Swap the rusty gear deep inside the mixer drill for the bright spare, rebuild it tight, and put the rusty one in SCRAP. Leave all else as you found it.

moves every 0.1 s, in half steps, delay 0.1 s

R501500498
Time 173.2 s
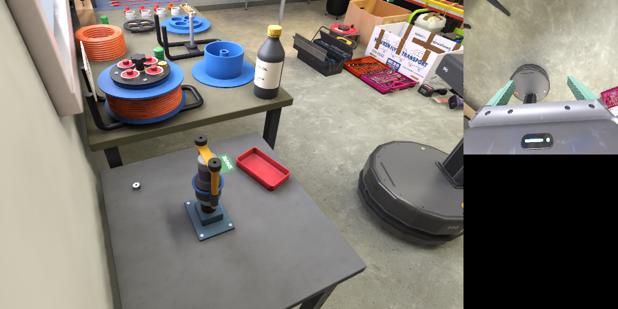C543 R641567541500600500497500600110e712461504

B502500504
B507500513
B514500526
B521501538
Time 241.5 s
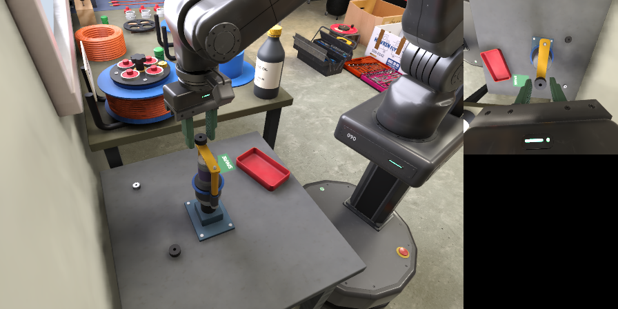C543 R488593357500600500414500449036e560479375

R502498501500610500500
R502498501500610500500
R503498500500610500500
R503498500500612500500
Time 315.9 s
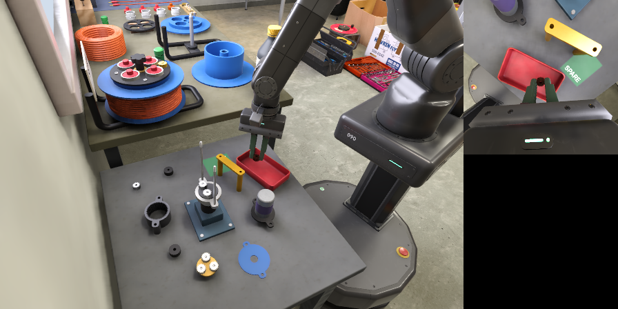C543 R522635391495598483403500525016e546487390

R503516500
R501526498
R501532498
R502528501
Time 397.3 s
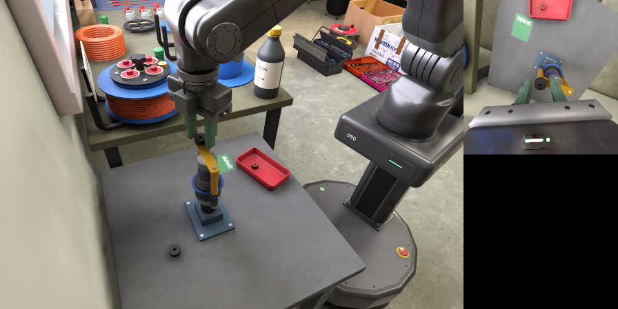C543 R488593357500600500585500447037e561479375

R502498501500390500500
R500498500500388500500
R501498498500388500500
R503500500500390500500
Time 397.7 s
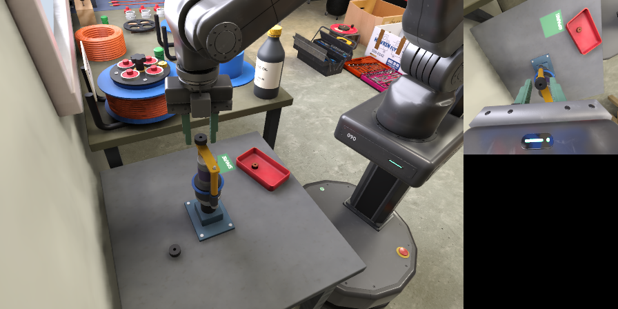C543 R488593357500600500596500528037e561479375

R503500500500390500500
R502498501500390500500
R502498501500390500500
R502498501500390500500
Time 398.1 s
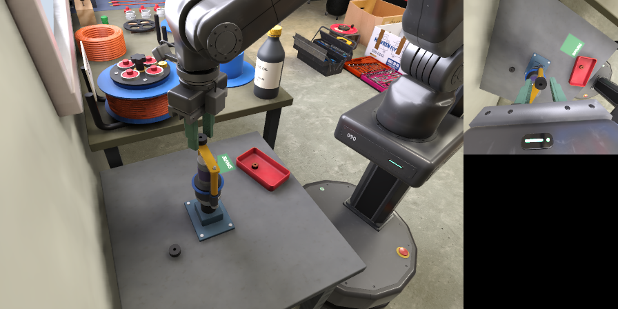C543 R488593357500600500544500590037e561479375

R502498501500388500500
R503498500500388500500
R503498500500390500500
R503498500500390500500
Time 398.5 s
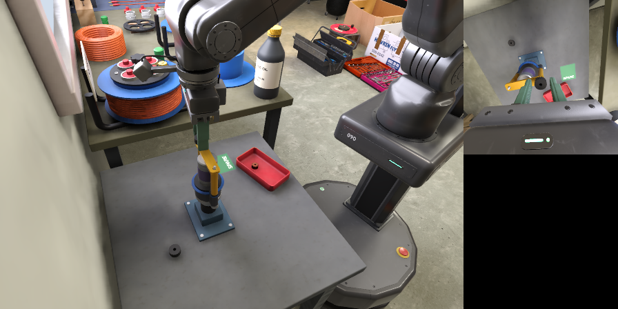C543 R488593357500600500463500593037e561479375

R502498501500390500500
R502500501502390501500
R502500501502388501500
R503498500500388500500
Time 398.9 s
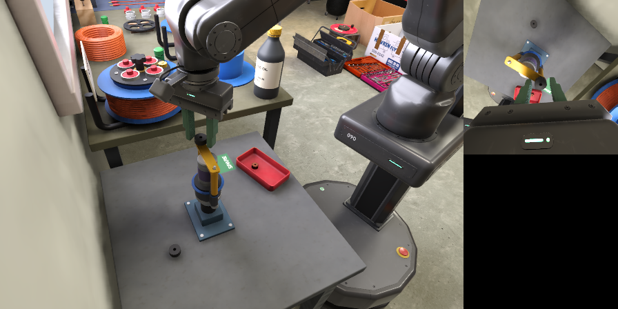C543 R488593357500600500406500535037e561479375

R502498501500390500500
R502498501500390500500
R503498500500390500500
R503498500500390500500
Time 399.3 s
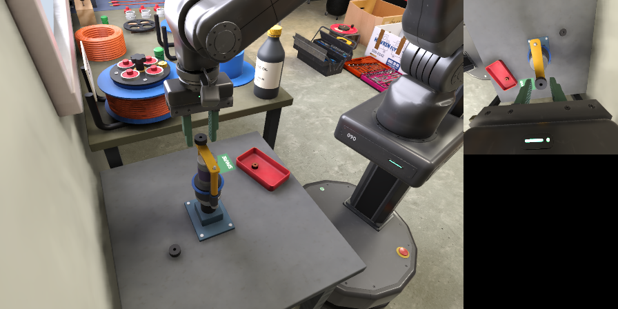C543 R488593357500600500411500453037e561479375

R502498501500388500500
R502498501500388500500
R502500501500414500500
R503500500500460500500
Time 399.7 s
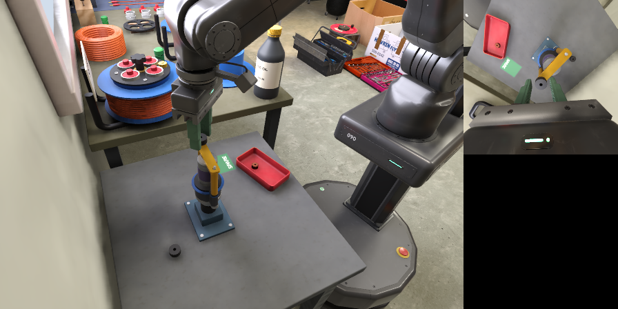C543 R488593357500600500473500404037e560479375

hold
hold
R502498501499500502500
hold
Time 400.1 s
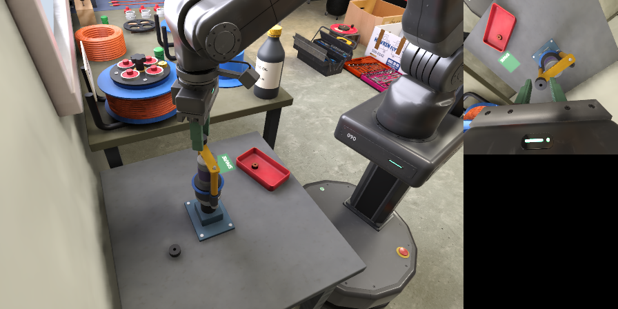C543 R488593357500600500483500401037e560479375

hold
R501498498500500500463
hold
hold
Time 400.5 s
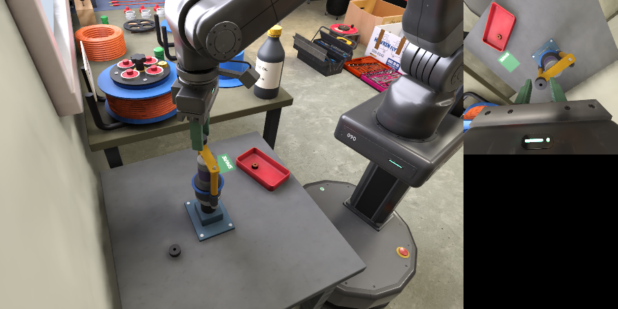C543 R488593357500600500483500401037e561479375

hold
hold
hold
R502498501500526500500
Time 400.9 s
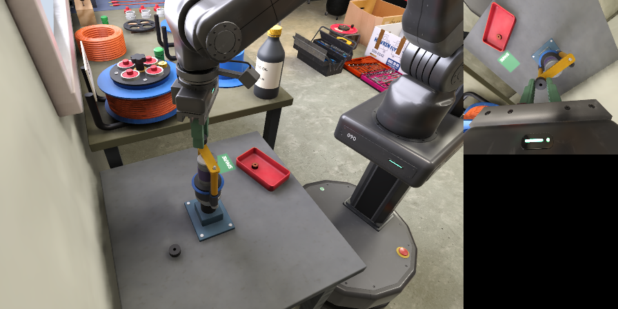C543 R488593357500600500483500401023e561479375

R502498501500570500500
R502498501500600500500
R502498501500608500500
R502498501500610500500
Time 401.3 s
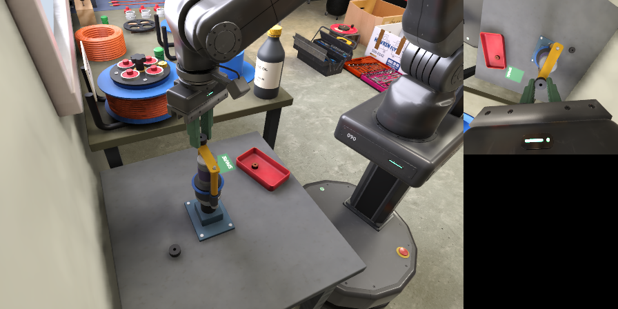C543 R488593357500600500434500425023e561479375

R502498501500610500500
R502498501500610500500
R502498501500612500500
R502498501500612500500
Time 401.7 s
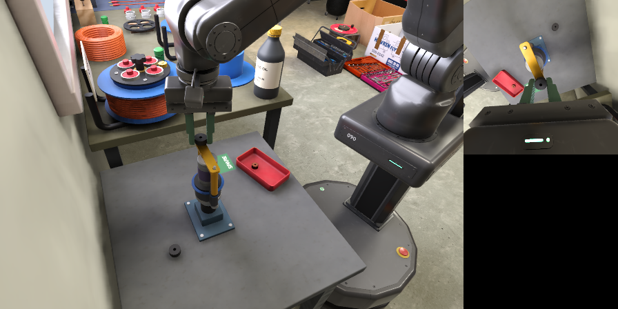C543 R488593357500600500400500498023e561479375

R502498501500610500500
R502498501500610500500
R502498501500610500500
R502498501500612500500
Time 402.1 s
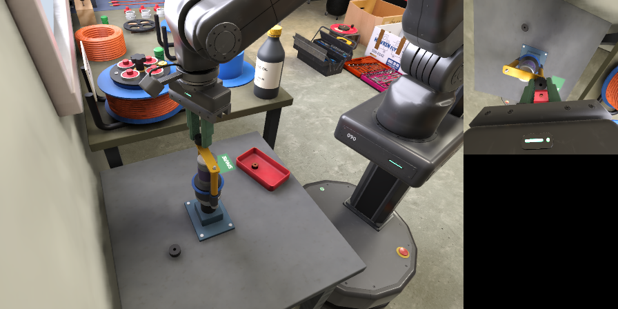C543 R488593357500600500432500573023e560479375

R502498501500612500500
R502498501500610500500
R503498500500610500500
R503498500500610500500
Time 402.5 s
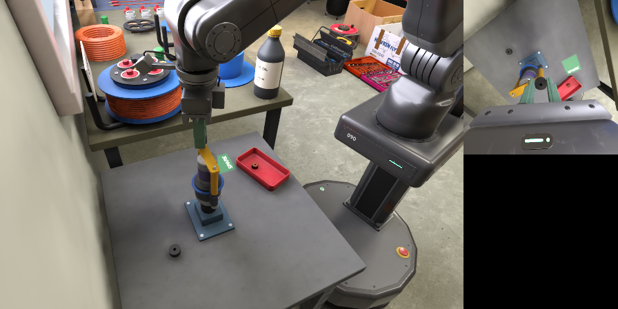C543 R488593357500600500509500600023e560479375

R503498500500610500500
R502498501500612500500
R502498501500612500500
R502498501500610500500
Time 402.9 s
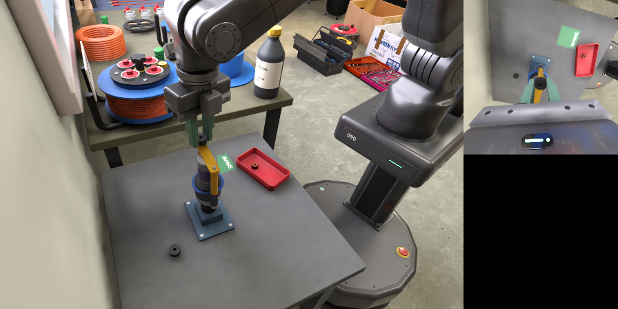C543 R488593357500600500580500560023e560479375

R503498500500610500500
R503498500500610500500
R503498500500610500500
R503498500500612500500
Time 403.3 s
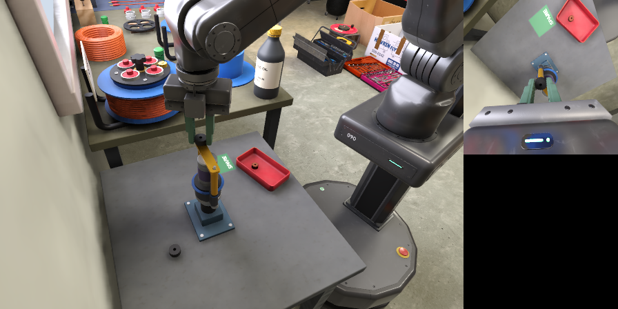C543 R488593357500600500598500481023e560479375

R502498501500612500500
R502498501500586500500
R502498501500540500500
R502498501500510500500
